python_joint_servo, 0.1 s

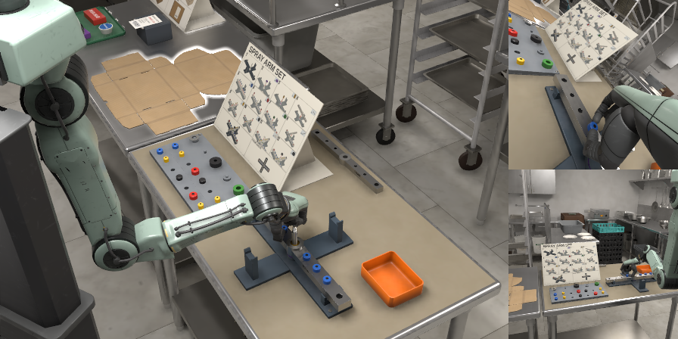R joints 47 0 103 31 -76 -50, 476 -254 52, 8 0 -100, 100 4 8, 5, tips 22 39 128, 24 72 130, 8 54 75, -13 52 67. Torso joints 781. Base. Camera -636 -864 1265, 66 42 -62, 50 -86 -4
arm.servo_j([0.825, 0.002, 1.804, 0.542, -1.324, -0.871])
arm.gripper.move(0.005)
arm.move_thumb(0.022, 0.039, 0.128)
arm.move_index(0.024, 0.072, 0.130)
arm.move_middle(0.008, 0.054, 0.075)
arm.move_ring(-0.013, 0.052, 0.067)
torso.move(0.781)
base.move(0.000, 0.000, 0.000)

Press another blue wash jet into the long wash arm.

arm.servo_j([0.821, 0.000, 1.776, 0.541, -1.301, -0.882])
arm.gripper.move(0.000)
arm.move_thumb(0.025, 0.058, 0.119)
arm.move_index(0.027, 0.055, 0.121)
arm.move_middle(0.008, 0.054, 0.076)
arm.move_ring(-0.013, 0.051, 0.068)
